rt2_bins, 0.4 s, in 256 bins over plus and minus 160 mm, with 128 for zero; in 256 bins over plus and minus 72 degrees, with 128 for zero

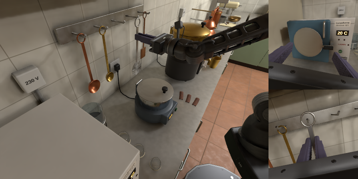R 538 -543 1285, 67 -74 0, -74 -67 0, 11. L 522 213 1083, 88 -46 -7, -46 -85 -27, 110. Camera 652 78 1517, -11 -74 -66, -99 15 0

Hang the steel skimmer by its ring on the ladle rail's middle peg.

0 157 104 125 127 128 129 255 128 128 128 128 128 128 0
